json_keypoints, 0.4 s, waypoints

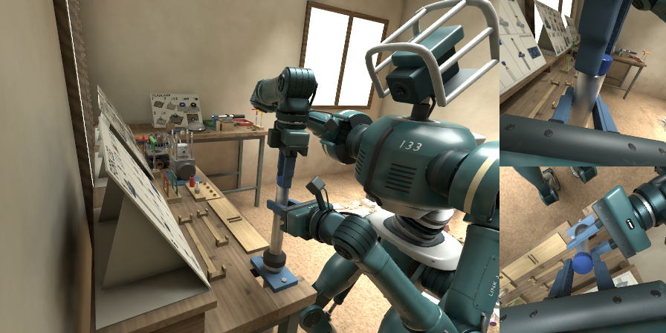R 413 -14 265, 1 -1 -100, 25 97 -1, 31. L 414 -25 198, 17 -98 -14, -99 -17 0, 30. Base. Camera 722 462 488, -40 -86 -33, -91 40 7
{"right": {"points": [412.0, -12.6, 385.0, 406.5, -38.4, 265.2, 419.0, 10.6, 264.7]}, "left": {"points": [393.9, 91.8, 214.6, 389.8, -29.5, 198.0, 438.6, -21.1, 198.1]}, "base": [0.0, 0.0, 0.000]}

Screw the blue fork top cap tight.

{"right": {"points": [411.1, -12.7, 384.5, 390.8, -22.6, 264.5, 432.7, -4.8, 264.6]}, "left": {"points": [393.5, 91.3, 214.3, 404.6, -27.5, 198.1, 424.9, -23.9, 198.1]}}
